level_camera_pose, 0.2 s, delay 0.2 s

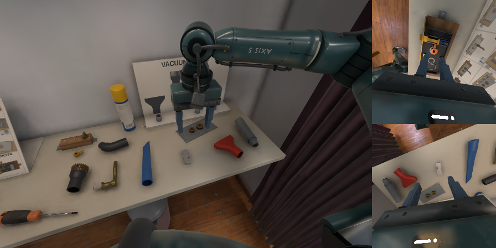R 22 290 325, 0 100 0, -97 0 -22, 67. L -625 350 109, 0 100 0, -32 0 95, 26. Base. Head -14 41. Camera 443, 0 66 75, 100 0 0
R506572331500600500403500478067 L344588277500600500468500595026 B500500500 E500500

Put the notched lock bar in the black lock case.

R500594335500600500402500480032 L344583277499600500468500595026
